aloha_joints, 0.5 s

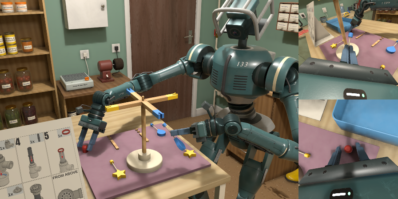R joints 68 31 -58 53 -119 59 3, 719 -280 37, 56 13 -82, 23 -97 0, 46. L joints 33 35 -38 115 -123 39 -27, 516 30 140, 58 -78 -24, -80 -48 -36, 2. Torso joints 391. Base. Camera 1216 650 639, -63 -68 -36, -73 69 -1
[0.577, 0.605, -0.656, 2.008, -2.141, 0.674, -0.476, 0.02, 1.191, 0.536, -1.009, 0.926, -2.077, 1.034, 0.058, 0.42, 0.391, 0.000, 0.000, 0.000]

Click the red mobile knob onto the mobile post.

[0.577, 0.606, -0.655, 2.008, -2.141, 0.674, -0.476, 0.00, 1.192, 0.536, -1.010, 0.925, -2.078, 1.033, 0.058, 0.00, 0.391, 0.000, 0.000, 0.000]
